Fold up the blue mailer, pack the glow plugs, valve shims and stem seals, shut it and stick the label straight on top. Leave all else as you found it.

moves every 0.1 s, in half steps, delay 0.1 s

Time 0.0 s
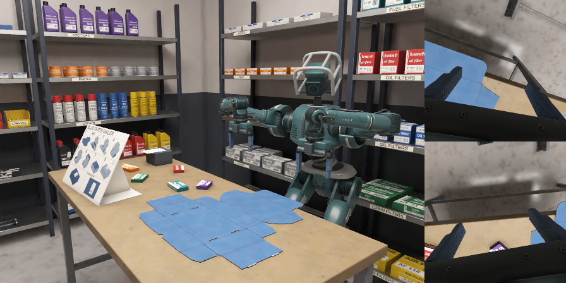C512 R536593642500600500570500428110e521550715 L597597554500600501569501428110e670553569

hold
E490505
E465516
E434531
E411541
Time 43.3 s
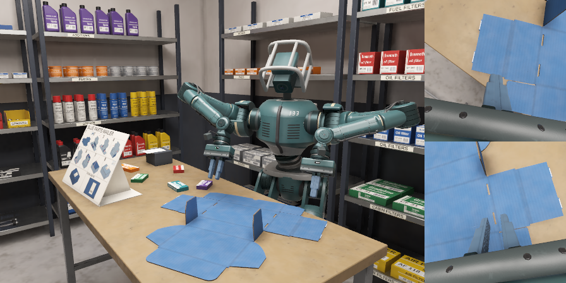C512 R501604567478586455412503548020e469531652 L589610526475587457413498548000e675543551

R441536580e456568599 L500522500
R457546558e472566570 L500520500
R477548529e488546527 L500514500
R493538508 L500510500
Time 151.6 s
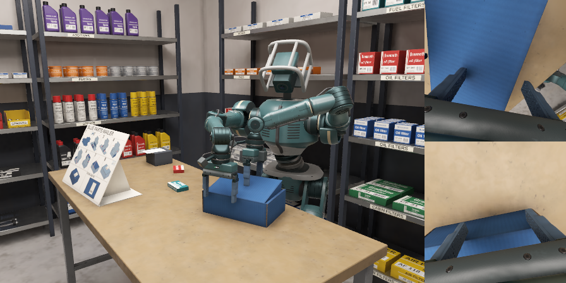C512 R509606525497600495414500551100e504551603 L540605551496600494552507585096e614530550

R432436560486502508500 L503514505520500487500
R431452574484500509500 L502514504518500490500
R431464583484500509500e402460604 L502516504511500494500
R433468587484500509500e415470608 L501516502
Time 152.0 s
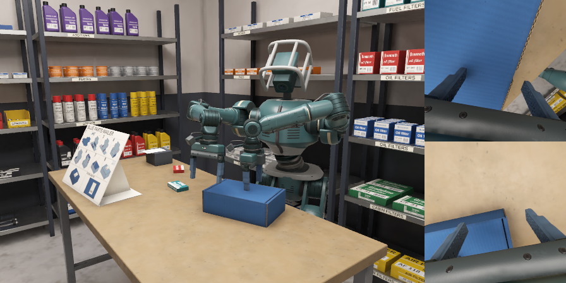C512 R495594539490598483415500552100e482542622 L540607551502600504552495586095e612535549

R441470596485500510500e425478614 L502514504500500500500
R453476601487500509500
R463482607487500509500
R471486609486500508500 L502512504
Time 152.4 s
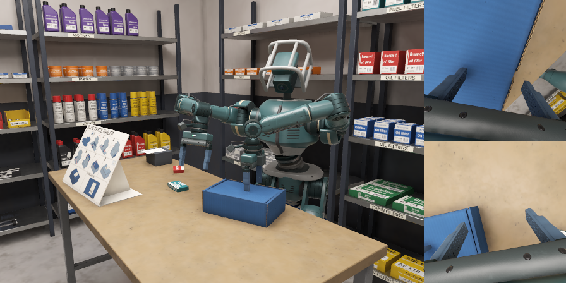C512 R484589561483594472415500552100e467539647 L540607551501600503551497586095e612534549

R477488599489500506500
R479488587492500507500
R484492563494500506500
R489496542
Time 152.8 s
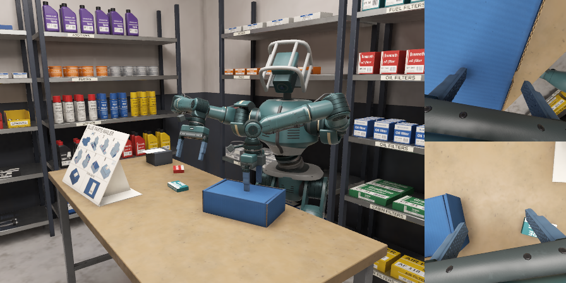C512 R480586579479591464415500552100e462542669 L540607551501600502551498586096e612534549

R493500520498500501500
hold
hold
hold
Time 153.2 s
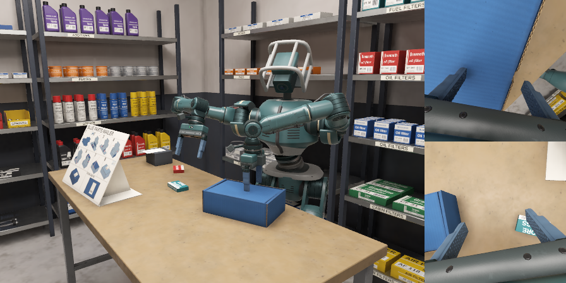C512 R479586582478590463415501552100e462543672 L540607551501600502551498586095e612534549

hold
hold
R499502498
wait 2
R496506502503492494460 L501486502504500495460
R496510509504486486460 L504462498505496497460
R493512517505480479460 L514444472508478502460
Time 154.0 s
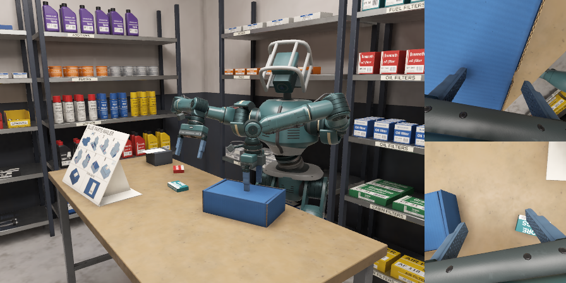C512 R478587582482592464413502549093e462544673 L540605551502600503551496586087e613533549

R495514521506474474460 L532446442512456509460
R494518522507470471460 L541464416514440513460e568494483
R494518522505470472460 L542482411515434515460
R493516524505472472468 L543490408515432515460
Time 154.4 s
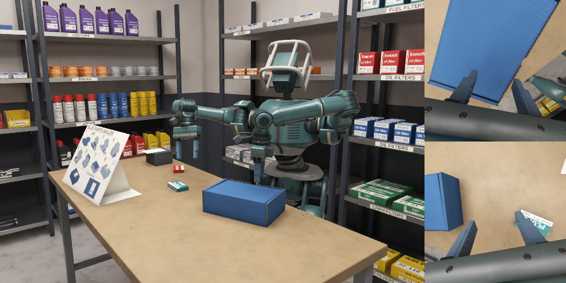C512 R477590587506594467407518532057e461549679 L546596538493599511520491597051e625532546

R493516524507472471500 L544492405515432515460
R493514524507470471500 L543492404515432515463
R494516526507470471500 L541490404515432515500
R494514526507470471500 L542490406515432515500
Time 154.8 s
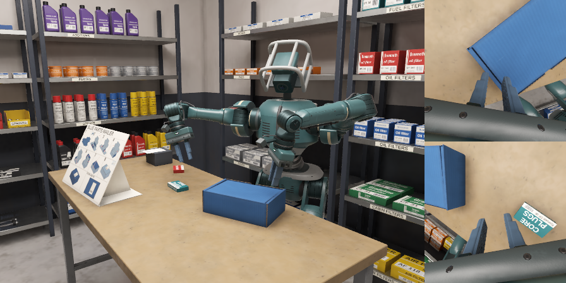C512 R476593592532591476408536513030e461552680 L555594518475596514473479594015e637536544

R492514527507472471500 L542490406514434513500
R492512527506472474500 L543488404512434514500
R490512528506472474500 L543488404512432514500e520508498
R492510523506474474500e499502473 L541490412512438514500e512508498
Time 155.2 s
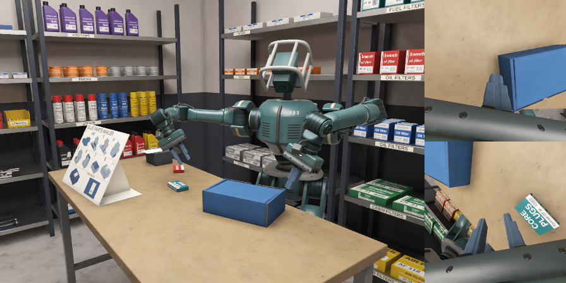C512 R474595598554583489416554497030e460554677 L565591497460591508435465567000e643539543

R493510520506478478500 L532492425510450510500e504508500
R494506515503484485500 L523496446507464508500
R497504511503488489500 L517496464505474504500
R498502505 L508498482
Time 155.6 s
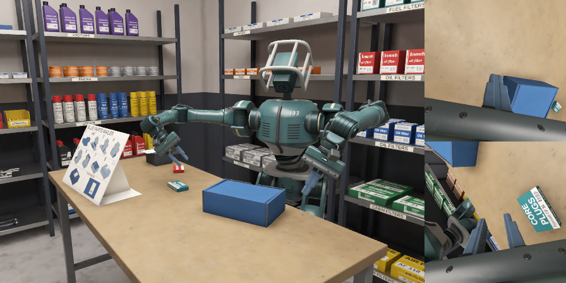C512 R472597601567575500426566488030e460555672 L571590483452587500419455539000e643541542

L502500495500496500500
L500500500
hold
hold
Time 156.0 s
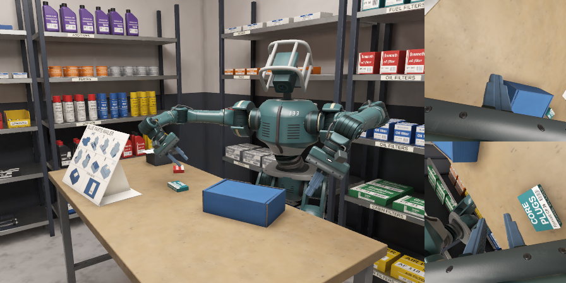C512 R472597602567574502427567487030e460555672 L572590482451587499418455536000e643541542

hold
hold
R501500502
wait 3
B499500500
B498498501
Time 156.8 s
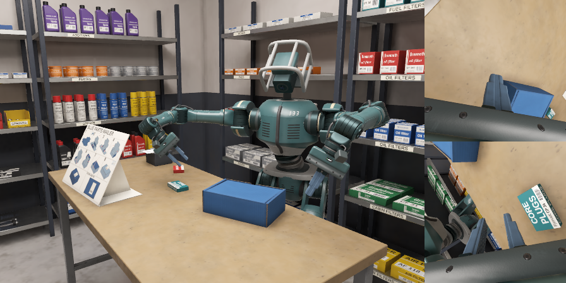C512 R472597602567574502427567487030e460555672 L572590482451587499418455536000e643541543

B496495502
B494492503
B492490504
B490488506
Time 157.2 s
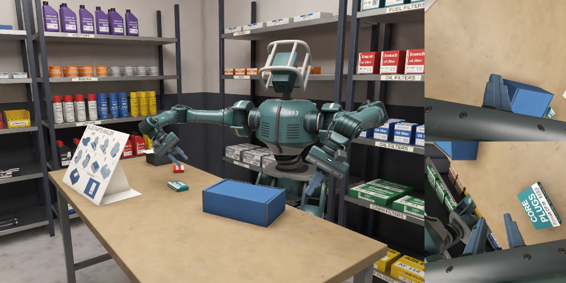C512 R471597604567574503427567486030e459555675 L572590484451587498418455535000e643541546

B489485507
B487483508
B485480509
B483478510
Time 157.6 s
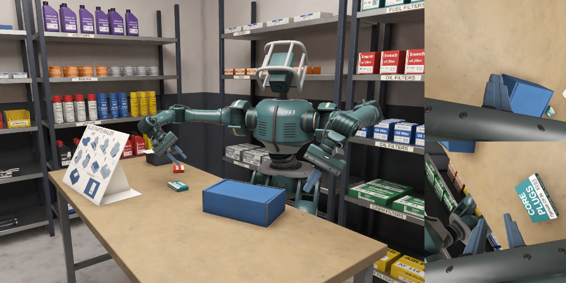C512 R469597609567574504427567485030e455555680 L572590491451587497417455533000e642541556

B481476511
B480474512
L500500500 B479472513
B477470514
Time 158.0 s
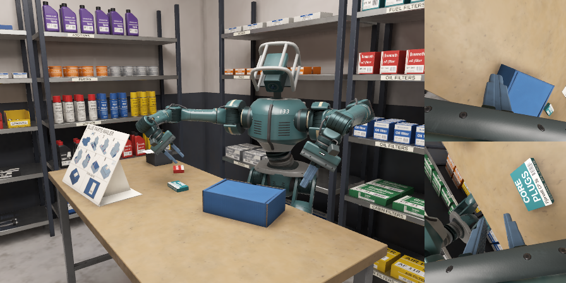C512 R466597617567574506428567482030e448555687 L572590503451587496416455531000e640541570

B476469514
B474467515
B473465516
B472463517
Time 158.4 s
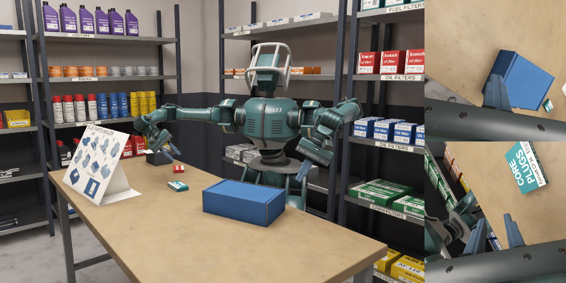C512 R460597627567574509429567479030e440555697 L572590518452587494415455527000e636541588

B472462517
B471462517
B470461518
B469460519
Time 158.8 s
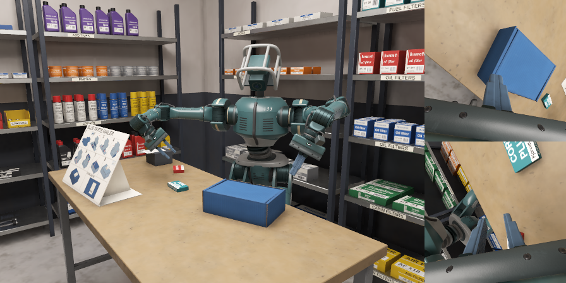C512 R454597639566574513430567476030e429555708 L571590535452587491414455523000e631541609

B469459519
B469458519
B468458519
B468459519
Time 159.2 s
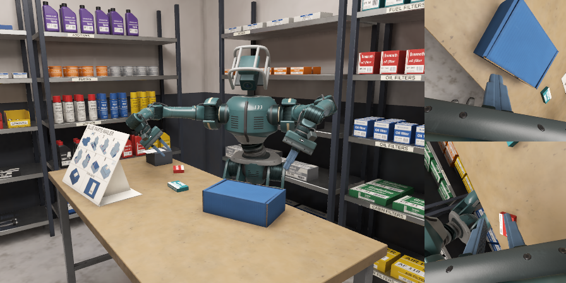C512 R446597651565574516431567472030e418555718 L568590554453587488412455518000e625541632

B468459519
B469458519
B469458519
B469459519
